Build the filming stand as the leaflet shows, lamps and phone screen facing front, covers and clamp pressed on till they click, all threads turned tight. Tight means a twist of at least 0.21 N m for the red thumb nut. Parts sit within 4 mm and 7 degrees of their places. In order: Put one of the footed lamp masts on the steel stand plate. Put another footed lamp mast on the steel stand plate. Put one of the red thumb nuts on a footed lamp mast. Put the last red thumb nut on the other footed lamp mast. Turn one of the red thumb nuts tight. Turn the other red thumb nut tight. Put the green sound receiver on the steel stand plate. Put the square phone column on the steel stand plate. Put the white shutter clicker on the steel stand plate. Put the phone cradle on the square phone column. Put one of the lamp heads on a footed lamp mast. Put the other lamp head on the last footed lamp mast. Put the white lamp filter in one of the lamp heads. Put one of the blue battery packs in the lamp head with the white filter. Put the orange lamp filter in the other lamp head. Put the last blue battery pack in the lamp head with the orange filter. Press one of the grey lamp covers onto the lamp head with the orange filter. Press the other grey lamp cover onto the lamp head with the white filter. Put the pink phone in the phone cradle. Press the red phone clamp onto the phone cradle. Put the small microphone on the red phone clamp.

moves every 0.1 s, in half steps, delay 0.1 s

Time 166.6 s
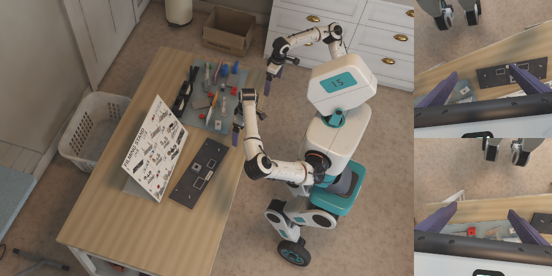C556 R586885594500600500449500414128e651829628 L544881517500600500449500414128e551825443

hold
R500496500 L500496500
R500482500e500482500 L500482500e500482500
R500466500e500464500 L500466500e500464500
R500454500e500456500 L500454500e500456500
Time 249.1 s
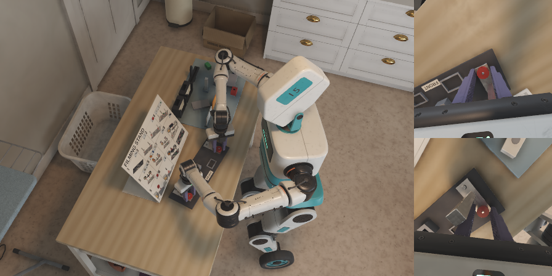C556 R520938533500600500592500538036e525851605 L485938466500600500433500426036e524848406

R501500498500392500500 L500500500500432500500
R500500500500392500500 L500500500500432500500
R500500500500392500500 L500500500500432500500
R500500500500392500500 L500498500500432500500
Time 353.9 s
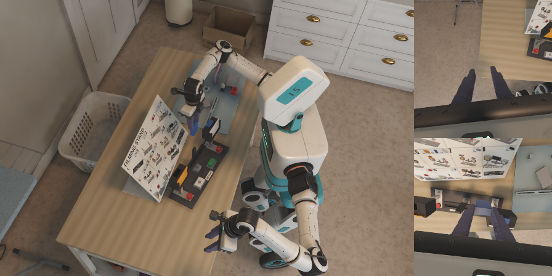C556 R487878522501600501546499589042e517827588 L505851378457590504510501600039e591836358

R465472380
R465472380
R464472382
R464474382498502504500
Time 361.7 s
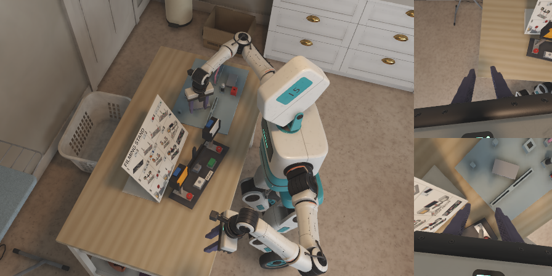C556 R496905576496599510594500534062e553843626 L505851378457590504510500599039e591836358

R554528616504526500500
R560528614504526500500
R563528611505526498500
R564526610505526498500
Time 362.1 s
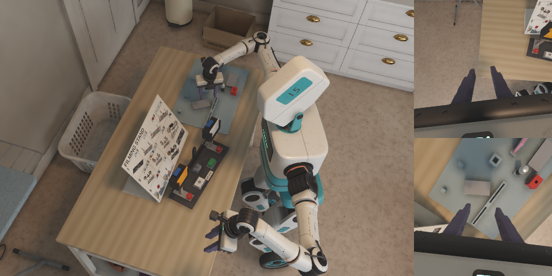C556 R510911601498599513599500515062e578850632 L505851378457590504510500599039e591836358

R564526610506526501500e605530500
R566528610506524501500e599530493
R566528610504524500500e587522487
R565528612505526498500e574512485
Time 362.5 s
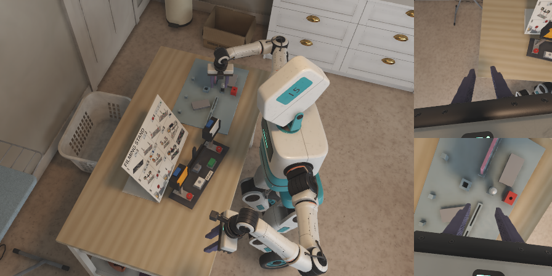C556 R525917625501599516600500496062e600856630 L505851378457590504510500600039e591836358

R562532606505526498500e563510484
R558540600504524500500e550508484
R545548580504518500500e535506488
R525552544e516502495
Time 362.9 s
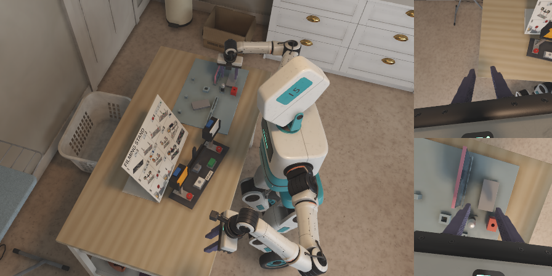C556 R539925647504598518597500477062e611857627 L505851378457590504510500599039e591836358

R508544515502502501500e505502498
R501522503502502501500
hold
hold
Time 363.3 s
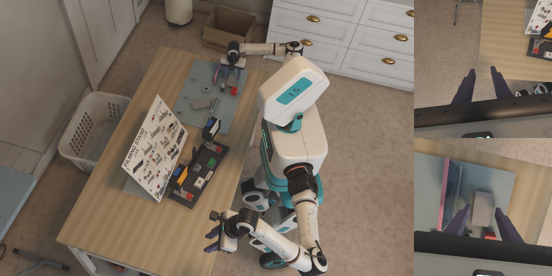C556 R541933651505598519597500475062e611858626 L505851378457590504510500600039e591836358

hold
hold
R500516500
R498532499
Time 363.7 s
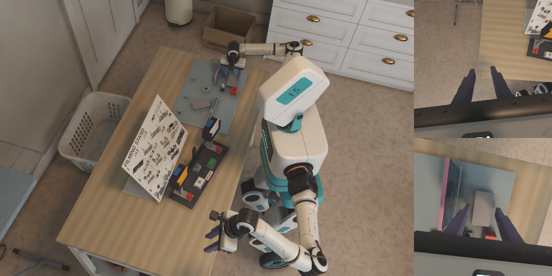C556 R541934651505598519597500475062e611858627 L505851378457590504510500600039e591836358

R498536499
R500530500500500500460
R500518500500500500460
R500506500500500500460
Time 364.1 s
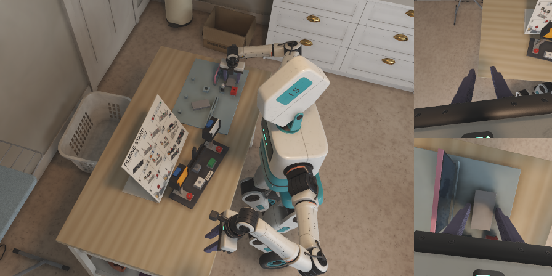C556 R541940651505598519597500475062e610857627 L505851378457590504510500600039e591836358

hold
R500498500500500500460
R500498500500500500490
R500496500500500500490
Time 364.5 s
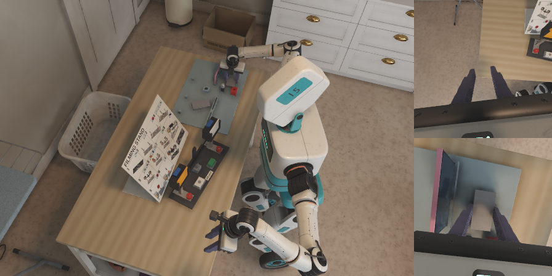C556 R541940651505598519597500475049e610857627 L505851378457590504510500600039e591836358

R500472500500500500490e508502497
R501442498e511502496
R501412498e511500496
R498390495501498498500e500496500
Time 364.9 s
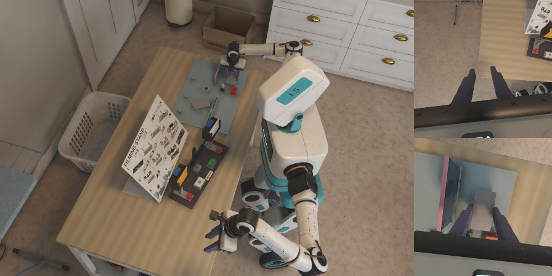C556 R541928651504598519597501475049e612858626 L505851378457590504510500600039e591836358

R492384480501490498500e494492504
R484392456501478498500e488474507
R473416424501464498500e479458510
R463442399498454499500e472476511
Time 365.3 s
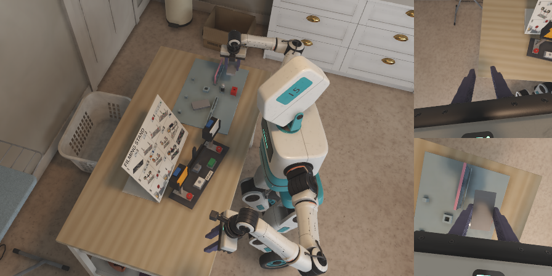C556 R537905641501598521600501491049e610852628 L505851378457590504510501600039e591836358

R458462386498448499500e458498513
R455470382498444499500
R456474380498444499500
R454474380498444499500
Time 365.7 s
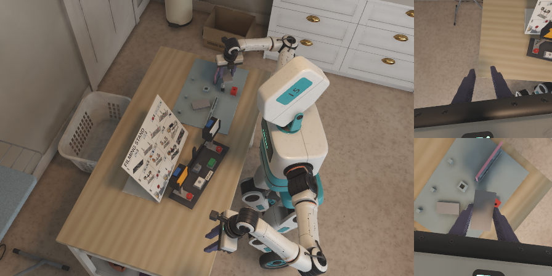C556 R527898617493598520595500531049e599851631 L505851378457590504510501600039e591836358

R455474378498444499500
R455474378498444499500
R455474378498444499500
R458476377498444499500
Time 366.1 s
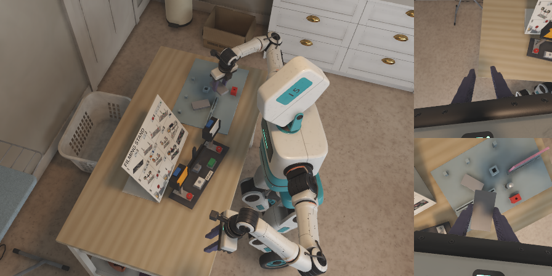C556 R517892591486598516574499567049e576848632 L505851378457590504510501600039e591836358

R458478377498444499500e383474471
R456482376497444501500e387470462
R456482376497444501500
R456486376498442499500
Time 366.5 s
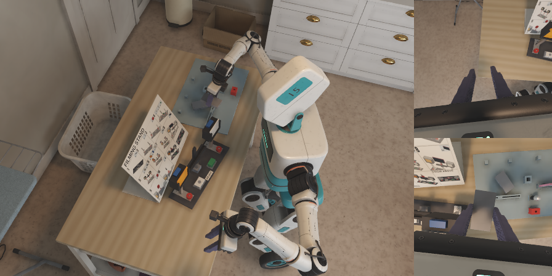C556 R507887564481598509540499592049e549842624 L505851378457590504510501600039e591836358

R456488376498442499500
R459490375497444501500
R459492375497444501500e420484423
R459496375497444501500e428484416
